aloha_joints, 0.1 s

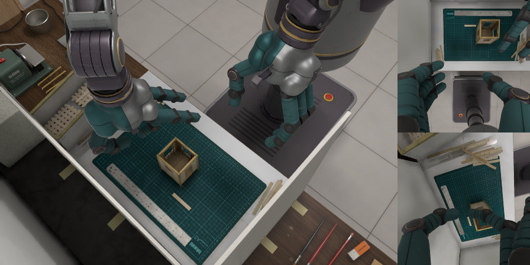R joints 10 61 21 89 -55 49 -119, 737 -101 913, -1 0 -100, -96 28 1, 22, tips 0 -27 208, 37 164 207, 0 24 211, -37 164 207. L joints -44 47 -37 143 -6 -15 112, 495 108 970, 30 0 -95, 0 -100 0, 111, tips 0 71 232, 37 -68 235, 0 -68 234, -37 -68 235. Torso joints 231. Camera 896 279 1702, -32 -30 -90, -67 74 -1
[-0.767, 0.814, -0.641, 2.503, -0.112, -0.268, 1.962, 0.55, 0.000, 0.071, 0.232, 0.037, -0.068, 0.235, 0.000, -0.068, 0.234, -0.037, -0.068, 0.235, 0.166, 1.063, 0.359, 1.545, -0.969, 0.850, -2.075, 0.11, 0.000, -0.027, 0.208, 0.037, 0.164, 0.207, 0.000, 0.024, 0.211, -0.037, 0.164, 0.207, 0.231]

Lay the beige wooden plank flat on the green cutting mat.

[-0.688, 0.711, -0.604, 2.438, -0.173, -0.019, 1.934, 0.55, 0.000, 0.071, 0.232, 0.037, -0.068, 0.235, 0.000, -0.068, 0.234, -0.037, -0.068, 0.235, 0.088, 1.111, 0.349, 1.498, -0.949, 0.861, -1.970, 0.11, 0.000, -0.026, 0.208, 0.037, 0.164, 0.207, 0.000, 0.023, 0.211, -0.037, 0.164, 0.207, 0.231]
